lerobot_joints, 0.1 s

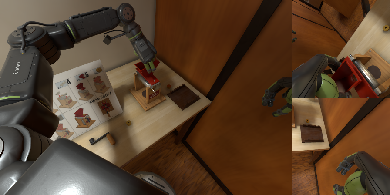R joints 106 61 -93 116 -96 77 -139, 453 -230 1091, -17 -5 -98, 95 25 -18, 28, tips 15 25 124, 24 68 125, 7 69 125, -10 40 66, -21 39 59. L joints 93 50 -90 80 118 -76 -103, 543 239 1034, 41 -1 -91, 50 84 22, 49, tips 16 -14 124, 24 -78 126, 7 -78 125, -10 -43 56, -22 -41 51. Torso joints 458. Base. Head 25 52. Camera 92 32 1420, 56 26 -79, 42 -91 0
{"right_j1.pos": 106.4, "right_j2.pos": 61.0, "right_j3.pos": -92.8, "right_j4.pos": 115.6, "right_j5.pos": -95.8, "right_j6.pos": 76.7, "right_j7.pos": -138.5, "right_grip.pos": 29, "right_thumb_x.pos": 14.6, "right_thumb_y.pos": 25.2, "right_thumb_z.pos": 124.4, "right_index_x.pos": 24.0, "right_index_y.pos": 67.8, "right_index_z.pos": 125.5, "right_middle_x.pos": 6.7, "right_middle_y.pos": 68.7, "right_middle_z.pos": 125.4, "right_ring_x.pos": -9.7, "right_ring_y.pos": 40.0, "right_ring_z.pos": 65.7, "right_little_x.pos": -21.4, "right_little_y.pos": 39.0, "right_little_z.pos": 59.3, "left_j1.pos": 92.8, "left_j2.pos": 50.0, "left_j3.pos": -89.8, "left_j4.pos": 79.8, "left_j5.pos": 117.8, "left_j6.pos": -76.0, "left_j7.pos": -103.2, "left_grip.pos": 51, "left_thumb_x.pos": 15.6, "left_thumb_y.pos": -14.0, "left_thumb_z.pos": 124.3, "left_index_x.pos": 23.7, "left_index_y.pos": -78.4, "left_index_z.pos": 125.8, "left_middle_x.pos": 6.6, "left_middle_y.pos": -77.8, "left_middle_z.pos": 125.4, "left_ring_x.pos": -10.3, "left_ring_y.pos": -42.7, "left_ring_z.pos": 56.0, "left_little_x.pos": -21.9, "left_little_y.pos": -41.5, "left_little_z.pos": 50.7, "t1.pos": 458.0, "forward.pos": 0.0, "left.pos": 0.0, "turn_left.pos": 0.0, "pan.pos": 25.0, "tilt.pos": 51.9}

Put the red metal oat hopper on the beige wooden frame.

{"right_j1.pos": 106.4, "right_j2.pos": 61.0, "right_j3.pos": -92.8, "right_j4.pos": 115.6, "right_j5.pos": -95.8, "right_j6.pos": 76.7, "right_j7.pos": -138.5, "right_grip.pos": 29, "right_thumb_x.pos": 14.7, "right_thumb_y.pos": 25.2, "right_thumb_z.pos": 124.5, "right_index_x.pos": 24.1, "right_index_y.pos": 67.8, "right_index_z.pos": 125.5, "right_middle_x.pos": 6.6, "right_middle_y.pos": 68.9, "right_middle_z.pos": 125.0, "right_ring_x.pos": -9.7, "right_ring_y.pos": 40.2, "right_ring_z.pos": 65.1, "right_little_x.pos": -21.5, "right_little_y.pos": 38.9, "right_little_z.pos": 59.3, "left_j1.pos": 92.1, "left_j2.pos": 50.0, "left_j3.pos": -89.7, "left_j4.pos": 79.8, "left_j5.pos": 117.5, "left_j6.pos": -75.5, "left_j7.pos": -103.4, "left_grip.pos": 36, "left_thumb_x.pos": 17.0, "left_thumb_y.pos": -34.1, "left_thumb_z.pos": 121.3, "left_index_x.pos": 22.6, "left_index_y.pos": -67.0, "left_index_z.pos": 124.3, "left_middle_x.pos": 6.0, "left_middle_y.pos": -67.1, "left_middle_z.pos": 123.0, "left_ring_x.pos": -10.5, "left_ring_y.pos": -42.5, "left_ring_z.pos": 55.9, "left_little_x.pos": -21.5, "left_little_y.pos": -41.5, "left_little_z.pos": 50.5, "t1.pos": 458.1, "forward.pos": -0.1, "left.pos": 0.0, "turn_left.pos": 0.0, "pan.pos": 24.9, "tilt.pos": 51.9}
